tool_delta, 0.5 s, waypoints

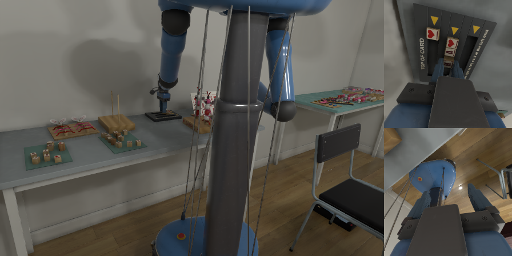R 322 419 1293, 0 100 0, 98 0 22, 94. L -168 465 1615, 0 100 0, 53 0 -85, 23. Base. Camera 512, 2 34 94, 100 -6 0

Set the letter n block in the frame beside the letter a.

R500500500 L504500515500500500494 B500500500
